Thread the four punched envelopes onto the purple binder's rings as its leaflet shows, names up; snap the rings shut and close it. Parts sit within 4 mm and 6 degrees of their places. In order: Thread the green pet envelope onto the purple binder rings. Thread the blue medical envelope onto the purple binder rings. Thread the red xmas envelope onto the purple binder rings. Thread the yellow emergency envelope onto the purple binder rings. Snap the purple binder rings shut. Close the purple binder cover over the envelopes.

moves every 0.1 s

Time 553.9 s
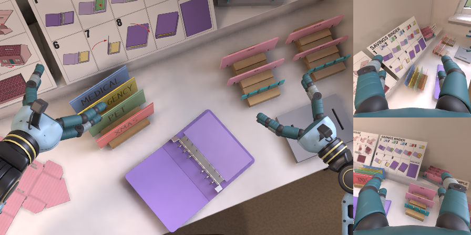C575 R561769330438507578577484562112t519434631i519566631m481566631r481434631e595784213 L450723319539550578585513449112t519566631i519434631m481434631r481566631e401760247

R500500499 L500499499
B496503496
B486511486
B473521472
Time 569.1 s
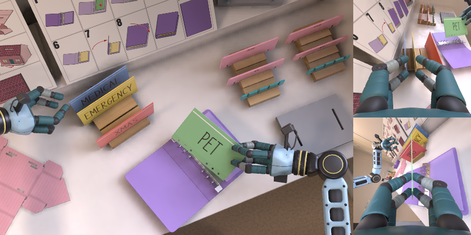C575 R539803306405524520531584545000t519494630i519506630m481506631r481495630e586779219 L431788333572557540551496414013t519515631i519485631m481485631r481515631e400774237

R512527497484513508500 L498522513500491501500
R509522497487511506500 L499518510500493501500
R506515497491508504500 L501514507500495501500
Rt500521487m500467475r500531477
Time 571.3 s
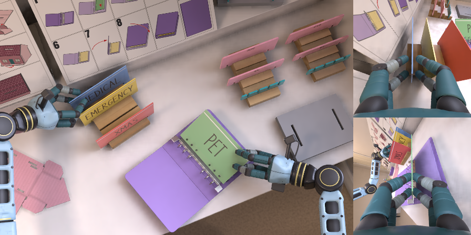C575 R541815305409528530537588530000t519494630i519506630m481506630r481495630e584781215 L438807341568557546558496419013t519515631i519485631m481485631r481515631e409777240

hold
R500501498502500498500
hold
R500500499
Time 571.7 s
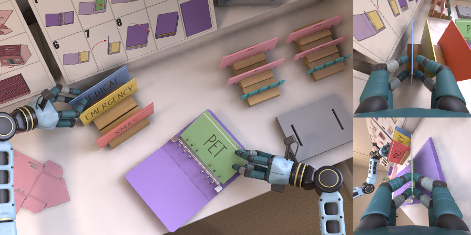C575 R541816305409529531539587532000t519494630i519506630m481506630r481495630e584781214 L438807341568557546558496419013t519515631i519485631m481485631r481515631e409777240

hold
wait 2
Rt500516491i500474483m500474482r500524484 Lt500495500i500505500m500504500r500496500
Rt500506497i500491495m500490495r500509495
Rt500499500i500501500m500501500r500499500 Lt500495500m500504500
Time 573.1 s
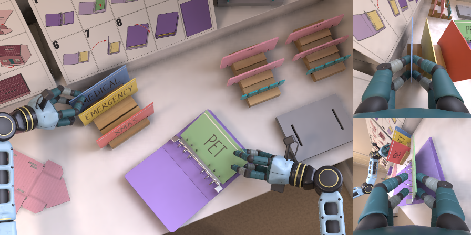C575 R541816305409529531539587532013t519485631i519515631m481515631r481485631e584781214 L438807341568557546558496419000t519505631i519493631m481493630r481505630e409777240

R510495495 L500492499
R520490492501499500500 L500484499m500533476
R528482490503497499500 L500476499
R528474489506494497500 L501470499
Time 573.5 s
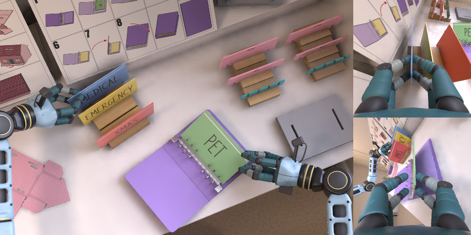C575 R547813303409530530539586533013t519485631i519515631m481515631r481485631e587780212 L438802341568558546558496419000t519505631i519493631m481493630r481505630e408777240

R521465492511490495500 L501465499
R510460496514487493500 L501460499
R499456500517484493500 L502458497500502499500
R490455502518483492500 L504457494501504499500
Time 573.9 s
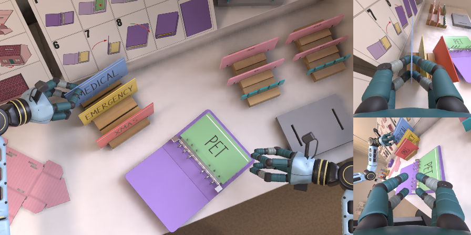C575 R550801302408532522539577550013t519485631i519515631m481515631r481485631e592777213 L438790341568557545558496418000t519505631i519493631m481493630r481505630e406775241

R482453504518483492500 L506458491502506499500
R475452506518483492500 L509460487503507499500
R469450508518483492500 L513464482503510499500
R464448509519483492500 L517470477502512498500
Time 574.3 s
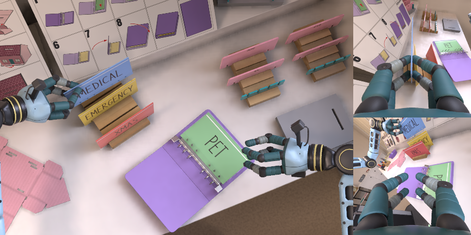C575 R542786304408537512534562571013t519485631i519515631m481515631r481485631e592774220 L441779337572556541551498414000t519505631i519493631m481493630r481505630e404773242

R460446510519483492500 L520475473501514499500
R458445510519483492500 L522479470501515499500
R458444510519484492500 L524482467501516499500
R459445509519484492500 L525485466501517499500
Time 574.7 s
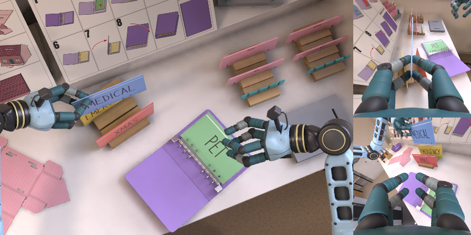C575 R531772307410543505526546585013t519485631i519515631m481515631r481485631e589770231 L447773330577555532540498408000t519505631i519493631m481493630r481505630e403773242

R460448507519484492500 L525487465500517499500
R461453506519484492500 L525489465500516499500
R463461505519484492500 L525490466500516500500
R465469504519484492500 L524491466501515500500
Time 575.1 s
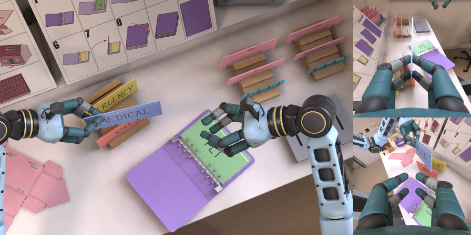C575 R519757309414550499513525596013t519485631i519515631m481515631r481485631e584762243 L455769319582555519524499403000t519505631i519493631m481493630r481505630e403774240

R467479503518485492500 L521492470501514500500
R469486502517486492500 L518493474500512499500
R475493501515488493500 L515494478500510499500
R482496500512491495500 L513495482500508499500
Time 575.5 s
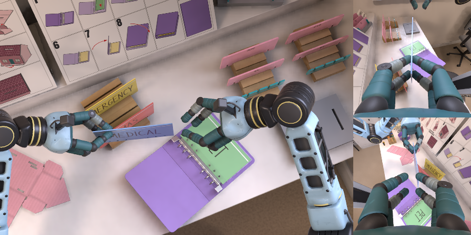C575 R508752310419559495498505600013t519485631i519515631m481515631r481485631e579756250 L461767310584554508510499400000t519505631i519493631m481493630r481505630e403774240

R489498499507494497500 L509497488500505500500
hold
L503499496
hold
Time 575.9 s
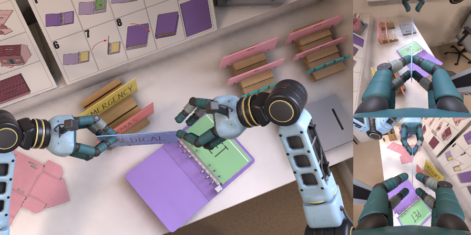C575 R506752310421561495494501600013t519485631i519515631m481515631r481485631e577755251 L463766308584554505507499400000t519505631i519493631m481493630r481505630e404774240

hold
hold
R496506499
R491513498499501501500 Lt500478486
R486519498
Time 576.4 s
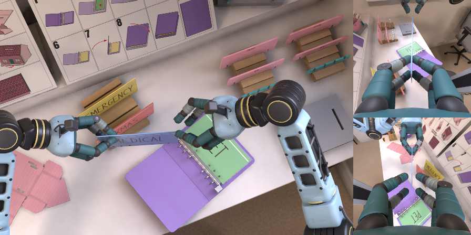C575 R505753310421561495494501600013t519485631i519515631m481515631r481485631e576756251 L463766308584554505506499400000t519505630i519493631m481493630r481505630e404774240

R484521498
R484522497 L500499499
R485522497
R487521497
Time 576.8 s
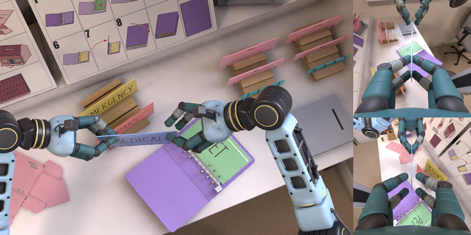C575 R500760310420560495495502600013t519485631i519515631m481515631r481485631e574759250 L463766308584554505506499400000t519505630i519493631m481493630r481505630e404774240

R489518497
R493512498
hold
hold
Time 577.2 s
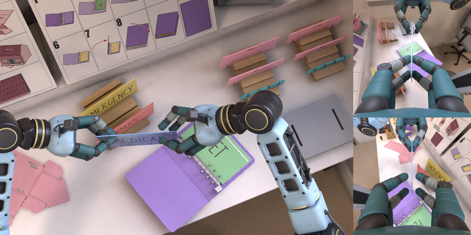C575 R497765310420560495495502600013t519485631i519515631m481515631r481485631e573761249 L463766308584554505506499400000t519505630i519493631m481493630r481505630e404774240

R500500499
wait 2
Rt500504500i500496500m500496500r500504500
hold
Rt500504500i500496500m500496500r500504500
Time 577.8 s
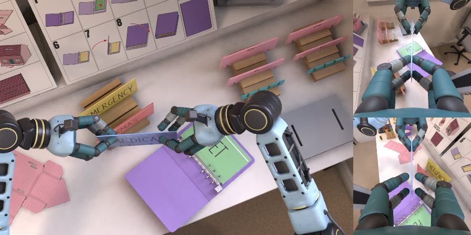C575 R497765310420560495495502600008t519488631i519512631m481513631r481487631e573761249 L463766308584554505506499400000t519505630i519493631m481493630r481505630e404774240

Rt500504500i500496500m500496500r500504500
Rt500504500i500496500m500496500r500504500
Rt500504500i500496500m500496500r500504500
Rt500504500i500496500m500496500r500504500
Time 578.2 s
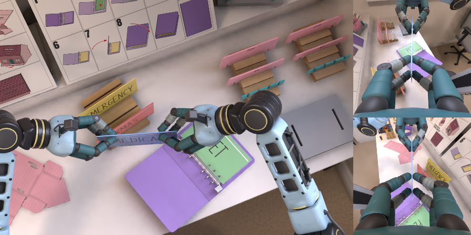C575 R497765310420560495495502600000t519492631i519508631m481509631r481492631e573761249 L463766308584554505507499400000t519505630i519493631m481493630r481505630e404774240

Rt500499500i500501500m500495500r500504500
Rt500508496i500487494m500488494r500512494
Rt500517490i500474484m500475484r500524484
Rt500524485i500466475m500467475r500533475
Rt500522486i500468476
Rt500521487i500468477r500532477 Lt500479487i500535475m500533475r500469476
Rm500469477
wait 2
Lt500489495i500519490m500519490r500483490
Lt500499500i500499500m500500501r500500501
Lt500502500i500498500m500498500r500502500
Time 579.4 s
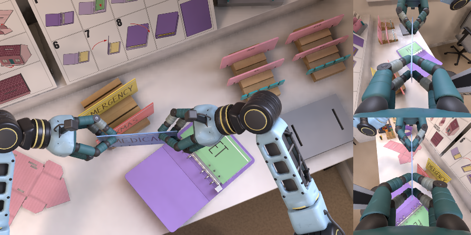C575 R497765310420560495495502600000t519494630i519506630m481506630r481494630e573761249 L463766308584554505507499400000t519506631i519493631m481493631r481506630e404774240

Lt500504500i500496500m500496500r500504500
Lt500508499i500494499m500493499r500507499
Lt500509500i500493500m500492500r500508500
Lt500506500i500496500m500496500r500505500
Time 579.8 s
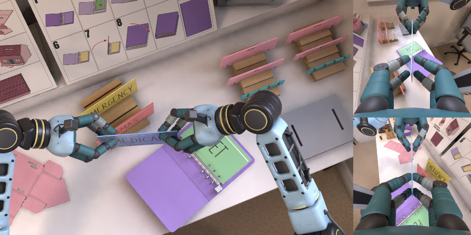C575 R497765310420560495495502600000t519494630i519506630m481506630r481494630e573761249 L463766308584554505506499400010t519513630i519487631m481487631r481512630e404774240

Lt500502500
R506501499499500500500 L498497499
R516504499 L493493498t500499500
R527509499497502501500 L488489498
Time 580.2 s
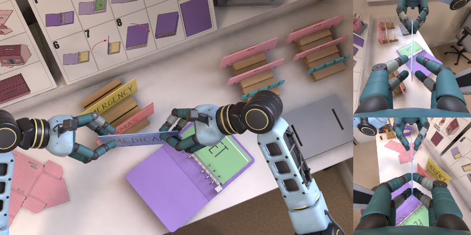C575 R498765310420560494495502600000t519494630i519506630m481506630r481494630e573761249 L462766308584554505506499400014t519515631i519485631m481485631r481514630e403774240

R535514499493505503500 L485487498
R537517499488509506500 L484487498500499500500
R537519498484512508500 L483488498500497500500e496497499
R534521498482514509500 L482490498500495501500e496499496
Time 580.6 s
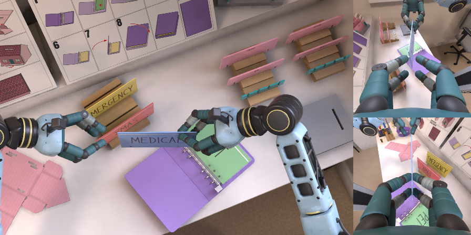C575 R509770310417556495502512599000t519494630i519506630m481506630r481494630e578764244 L457762308584554506508499400013t519514631i519485631m481485631r481514630e401773240

R531522497481515509500 L482491498500493501500
R530524496481515509500 L483497498500491501500
R528526495481515509500 L485506499500490501500
R527527495481515509500 L487516500500488501500
